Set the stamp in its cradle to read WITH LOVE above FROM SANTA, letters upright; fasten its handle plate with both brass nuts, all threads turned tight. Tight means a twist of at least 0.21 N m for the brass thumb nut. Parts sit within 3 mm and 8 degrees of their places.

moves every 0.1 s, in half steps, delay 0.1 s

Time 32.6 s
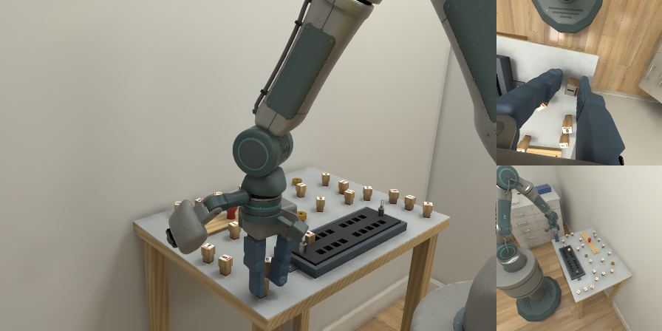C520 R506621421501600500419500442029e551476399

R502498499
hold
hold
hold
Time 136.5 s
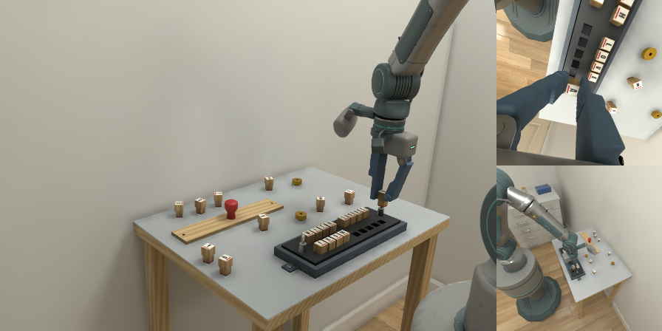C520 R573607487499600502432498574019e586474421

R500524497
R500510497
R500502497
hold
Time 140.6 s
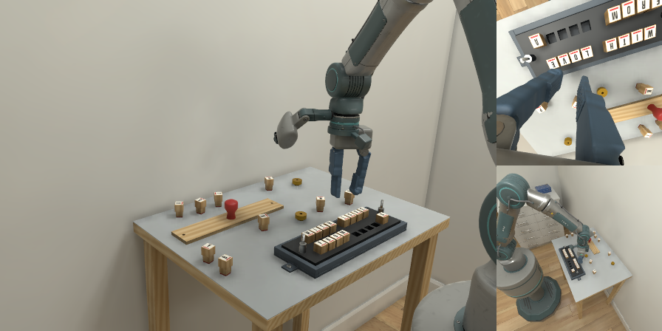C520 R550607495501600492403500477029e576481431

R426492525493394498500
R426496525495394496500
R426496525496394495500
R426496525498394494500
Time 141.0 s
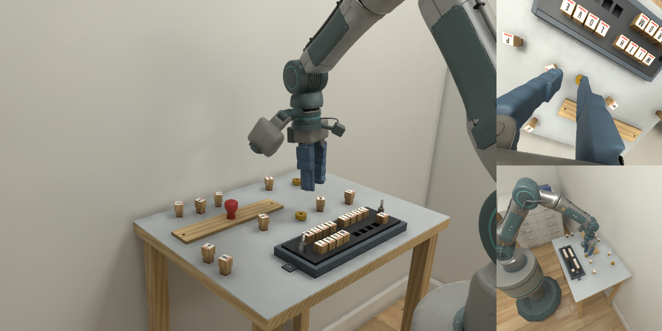C520 R534606501511599492447499415029e565487436

R425496526498394494500
R424498529501392494500
R424500529502392493500
R424500529505394494500
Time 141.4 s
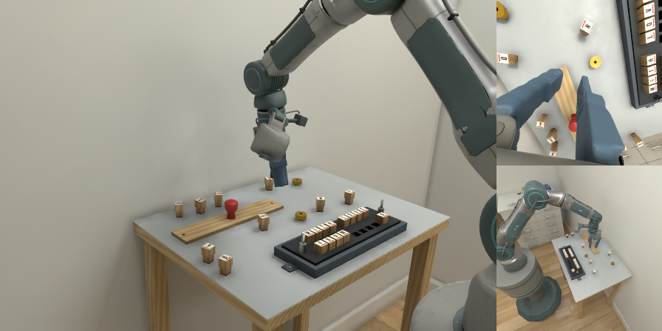C520 R518606507518598503522498403029e555494438

R421500528506394495500
R421500528506394495500
R420502530508394497500
R424504529507400500500
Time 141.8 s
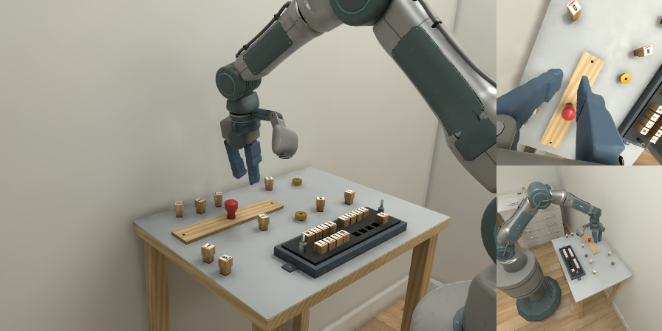C520 R501607514514597519584498446029e547498437

R432506526507408500500
R443508520506424501500
R454512515506440501500
R474516509504466502500
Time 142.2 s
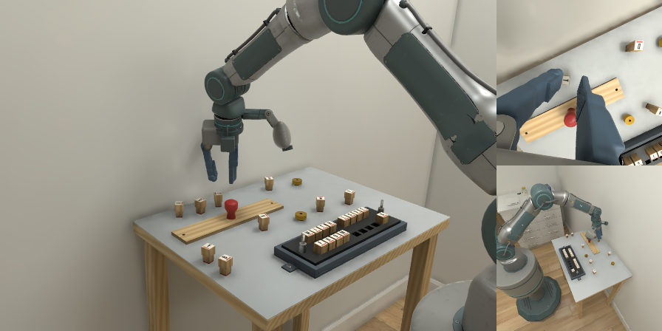C520 R488609519500596527600498505029e543501438

R491514502
R500510497501498502500
hold
R502500499500500500500
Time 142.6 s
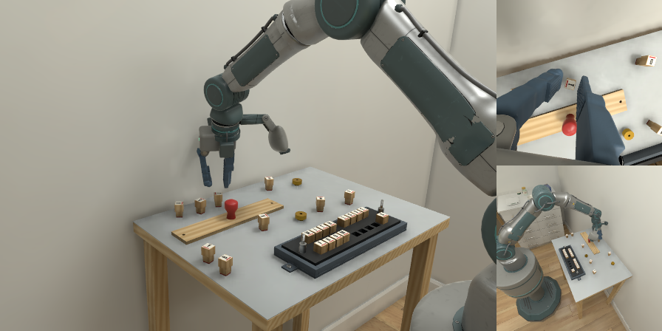C520 R485612520496596528599499516029e542503439

hold
hold
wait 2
R500508497
R500520497500498500500
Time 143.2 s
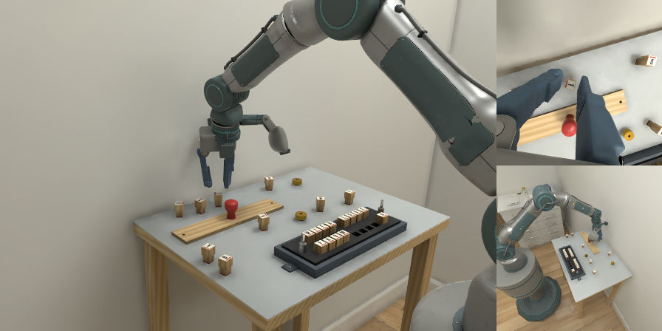C520 R485613520497596528599499516029e542503439

R499532498
R499534498
R498528497
R498514497
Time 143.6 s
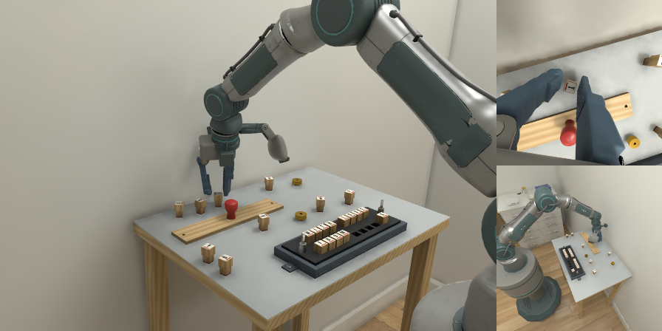C520 R485619520496596527599499517029e541506441

R498502497
R499500498
hold
hold
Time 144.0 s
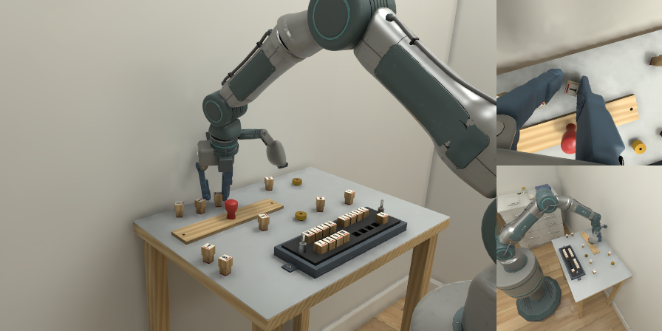C520 R484621520496596527599499517029e540507441

R502496499500500500471
hold
hold
hold
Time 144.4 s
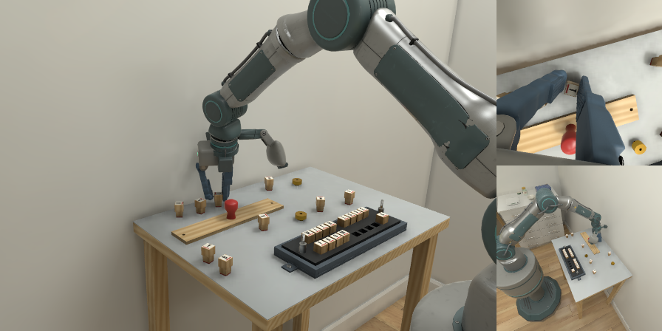C520 R484621520496596527599499517019e540507442

hold
hold
R500484497
R500468497
R502450496500504500500
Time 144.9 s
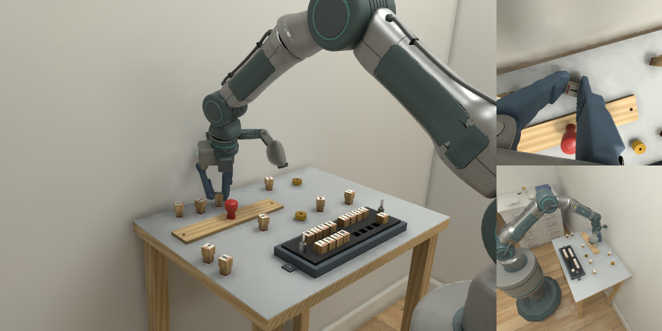C520 R484620520497596527599499517019e540507441

R508442494500510500500
R526450488500532500500
R546464481500560500500
R564478472499584498500
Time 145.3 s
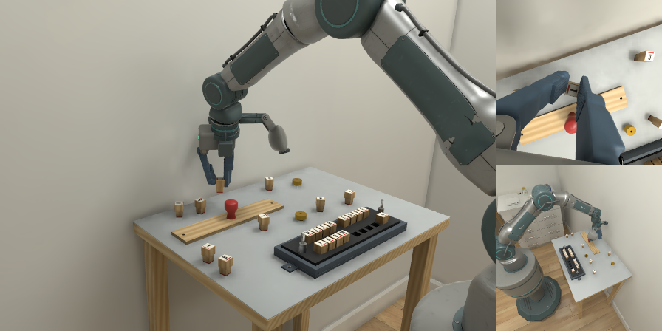C520 R486610519499596528600499506019e542502438

R576482468499598498500
R581486465499604498500
R581486465499606498500
R581490462498606497500
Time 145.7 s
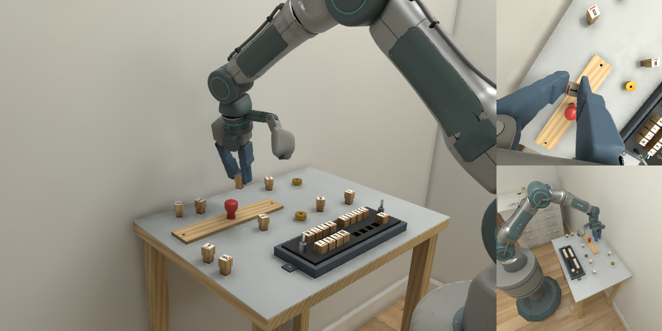C520 R501606513516596523582500443019e545497436

R579492462499606498500
R579494462499606498500
R577494463497608500500
R576496461497608500500
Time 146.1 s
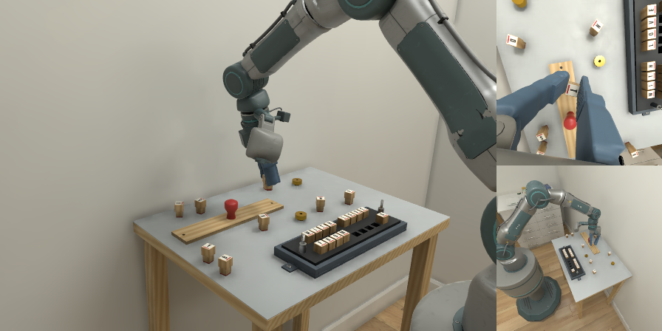C520 R517605505528596505519500402019e550495437

R574494462498606501500
R573494464500604500500
R571496465500606500500
R570498463500606500500
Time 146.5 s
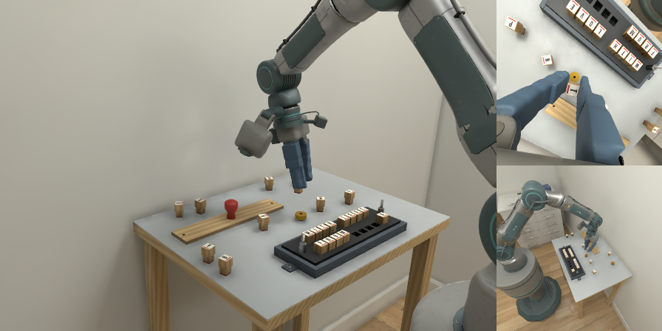C520 R533605498523596484445499417019e559492439

R571500465498606501500
R569498466498604501500
R569500469500604500500
R569502469502604499500
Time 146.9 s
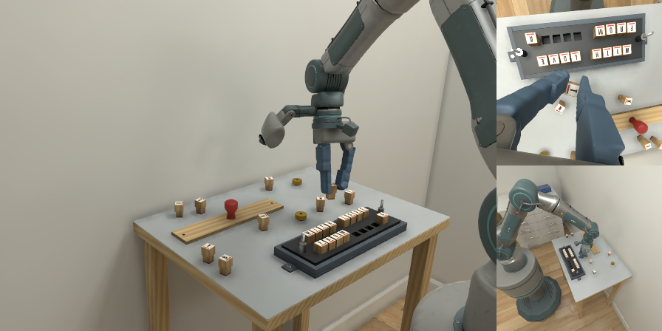C520 R548605491504596472402498480019e573486438

R567504470500602500500
R563504474500592500500
R553508478499580498500
R540516483500558497500
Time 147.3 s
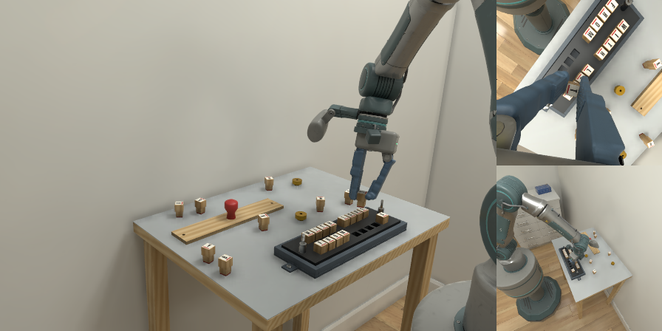C520 R562606485483596477414497551019e585479431

R526524488500538497500
R512526493502518499500
R505522496500506500500
R500510497
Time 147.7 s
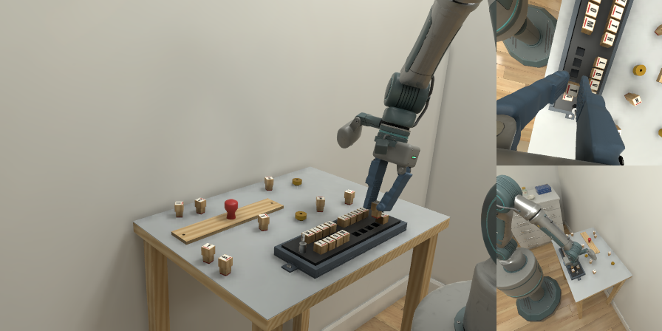C520 R568611483478596483434498575019e589478430

R499502498
hold
R500498497
hold
